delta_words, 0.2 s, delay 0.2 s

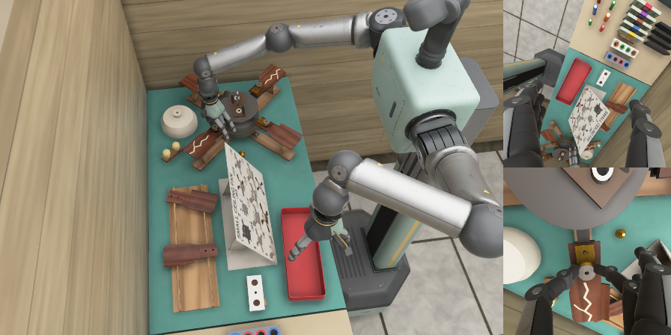R -152 1417 1156, 6 100 -2, 79 -6 -60, 19, tips 0 -20 144, 23 78 145, 0 17 145, -23 79 144. L 166 1065 478, 0 100 0, -89 0 -46, 126, tips 0 76 145, 23 -74 147, 0 -74 147, -23 -74 147. Base. Camera 1565, 0 83 56, 100 0 0

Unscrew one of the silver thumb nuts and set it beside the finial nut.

R left 6 up 2 near 4 ccw 54 close 15t500515494i500500500m500479491r500500500 L left 1 near 1 tipaway 0 B500500500
